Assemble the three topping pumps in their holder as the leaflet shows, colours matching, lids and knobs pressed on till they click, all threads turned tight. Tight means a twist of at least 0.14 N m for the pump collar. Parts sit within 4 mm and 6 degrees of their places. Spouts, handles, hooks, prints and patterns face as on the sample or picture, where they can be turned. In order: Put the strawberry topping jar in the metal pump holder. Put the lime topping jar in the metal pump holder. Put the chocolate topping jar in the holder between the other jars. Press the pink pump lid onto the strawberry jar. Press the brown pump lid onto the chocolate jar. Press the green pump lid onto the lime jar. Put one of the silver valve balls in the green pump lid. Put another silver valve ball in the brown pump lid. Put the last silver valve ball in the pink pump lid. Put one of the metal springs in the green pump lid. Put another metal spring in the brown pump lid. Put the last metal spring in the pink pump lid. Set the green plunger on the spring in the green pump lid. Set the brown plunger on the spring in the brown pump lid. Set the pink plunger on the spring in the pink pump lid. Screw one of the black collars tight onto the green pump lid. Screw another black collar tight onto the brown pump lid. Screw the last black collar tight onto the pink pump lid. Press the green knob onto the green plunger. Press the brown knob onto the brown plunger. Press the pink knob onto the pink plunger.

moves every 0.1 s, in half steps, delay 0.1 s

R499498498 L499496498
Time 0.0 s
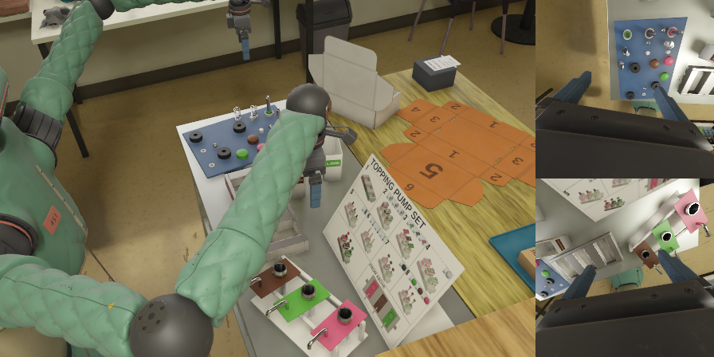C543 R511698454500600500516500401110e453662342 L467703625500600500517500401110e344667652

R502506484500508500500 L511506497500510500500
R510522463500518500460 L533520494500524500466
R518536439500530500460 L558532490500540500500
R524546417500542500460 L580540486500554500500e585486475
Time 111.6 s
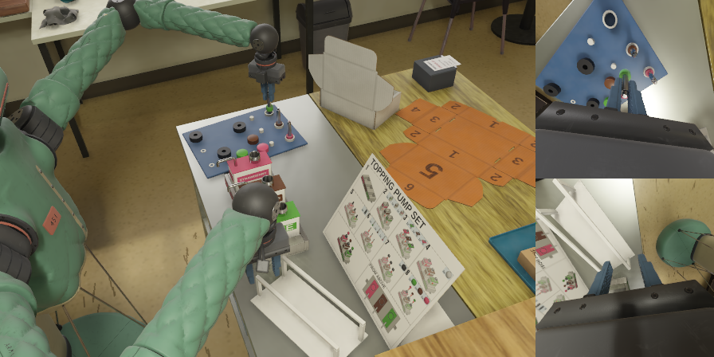C543 R484725414500600500405500467046e424671302 L485736600500600500588500453012e367673648

L504464396e559472466
L504466396e559472464
L505466392e562468458
L505468394e563470456
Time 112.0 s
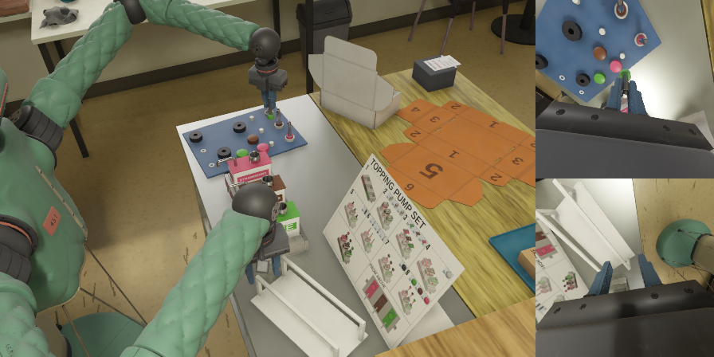C543 R484725414500600500406500467046e424671302 L487728577500600500588500453012e377666641

L504470389e566470451
L504472389e567472449
L505474392e568474445
L505476392e567474443
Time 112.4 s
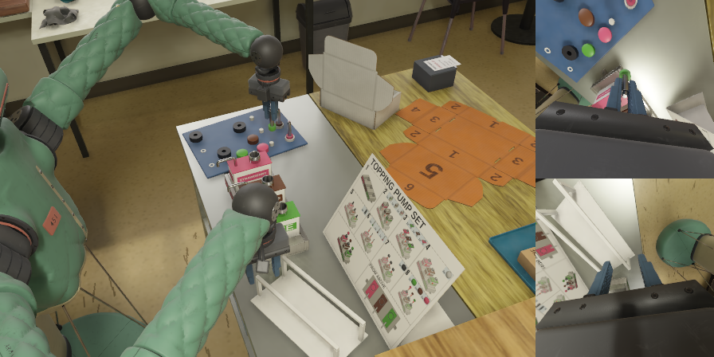C543 R484725414500600500405500467046e424671302 L488723554500600500588500453012e389659632

L505478392e568476439
L503480391e566478437
L503484391e568480431
L504484389e566482428
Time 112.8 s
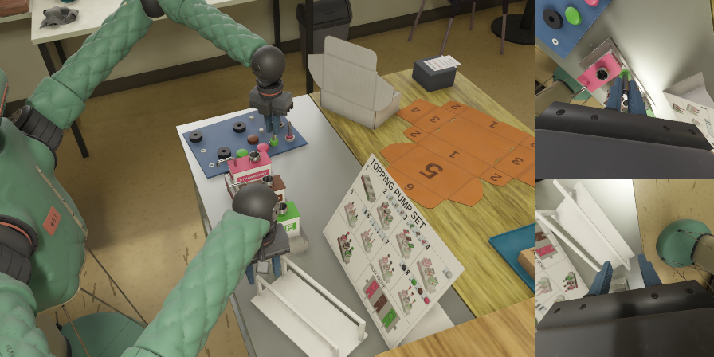C543 R484725414500600500406500467046e424671302 L490719533500600500588500453012e401652620

L505486394e564486428
L505490392e563488423
L505496392e564490420
L503502391e563496417
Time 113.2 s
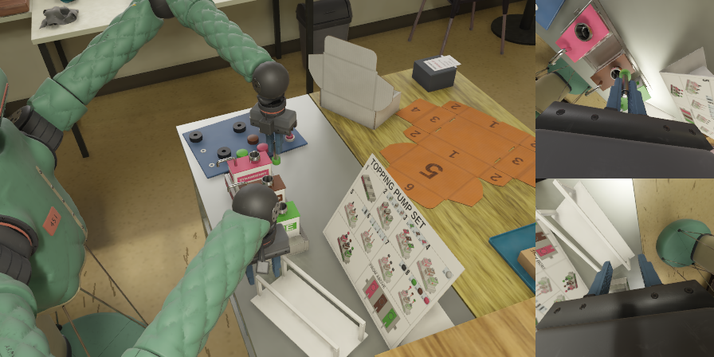C543 R484725413500600500405500467046e424671302 L491716510500600500588500453012e413647605

L504512398e560502419
L504524406e557510424
L502532430e547516440
L499534465
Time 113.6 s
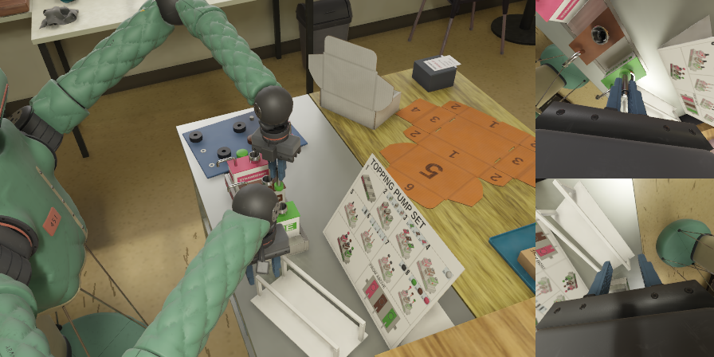C543 R484725413500600500405500467046e424671303 L493718486500600500588500453012e424645589

L499522489
L498504499
hold
hold
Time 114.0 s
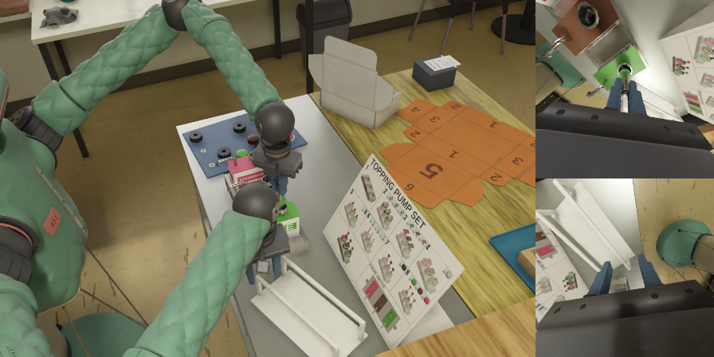C543 R484725414500600500406500467046e424671303 L493724479500600500588500453012e427647585

hold
L498498501
L497500503
R499496504 L497500505
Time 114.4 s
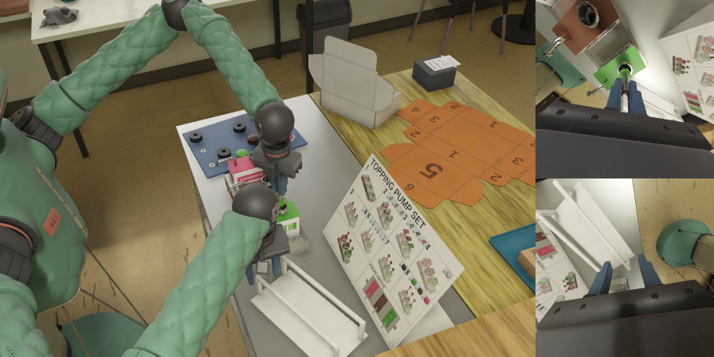C543 R484725413500600500405500467046e424671303 L493724478500600500588500453012e427647585

L497498505
hold
hold
L499506502
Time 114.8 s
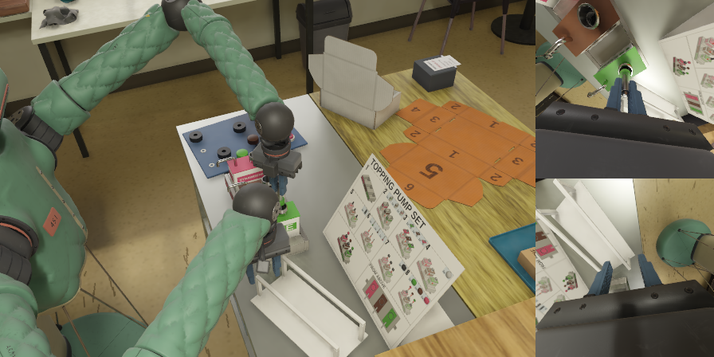C543 R484725414500600500405500467046e424671303 L493725479500600500588500453012e427647586

L499518502
L498526501
L498528501
L498530501
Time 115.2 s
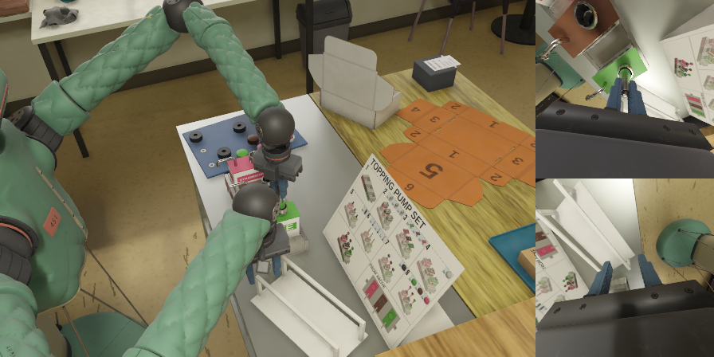C543 R484725414500600500405500467046e424671303 L493728479500600500588500453012e428649586

L498536501
L498528501
hold
hold
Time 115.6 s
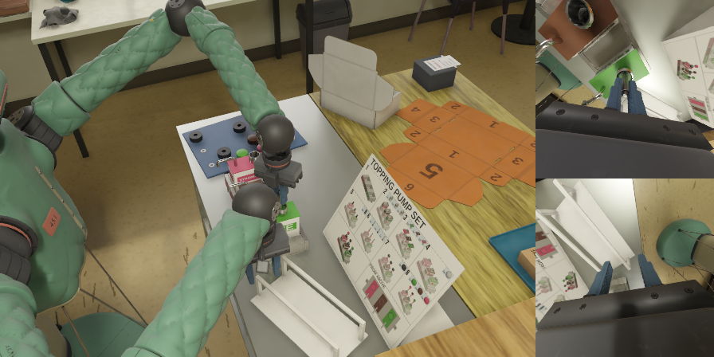C543 R484725414500600500406500467046e424671303 L493733479501600500588499453012e429651586

hold
L498502501e508506492
L498498501500500500514e506502491
hold
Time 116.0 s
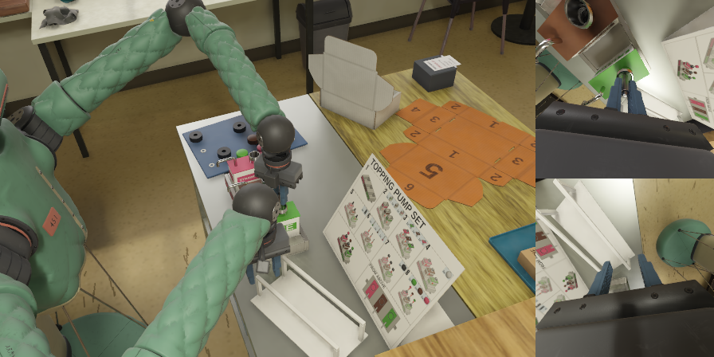C543 R484725414500600500406500467046e424671303 L493733479501600500588499453012e429651586

hold
hold
L495492503
L495468503
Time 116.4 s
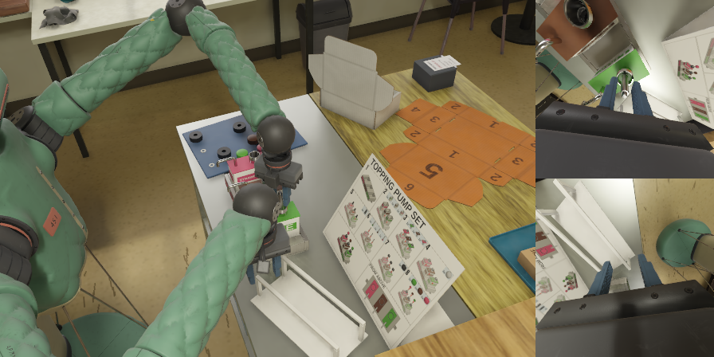C543 R484725414500600500405500467046e424671303 L493734479501600500588500453026e429651585

L497442505
L498418522e486480507
L499410543500500500506e474476522
L496424571e467486541
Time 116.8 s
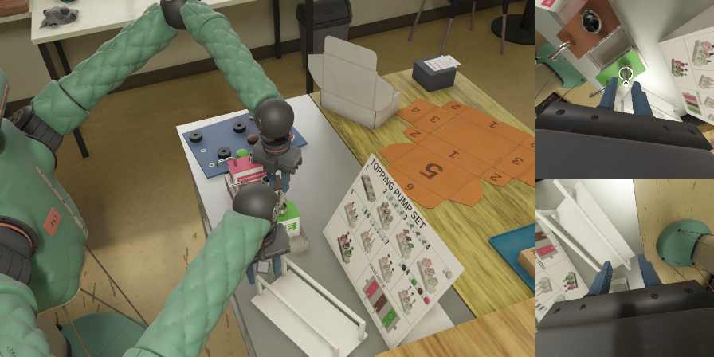C543 R484725414500600500406500467046e424671303 L493721482501600500588499453026e426647587

L496446594e461498556
L498468605e461510562
L498480611e461518564
R498498501 L498494611e461524564
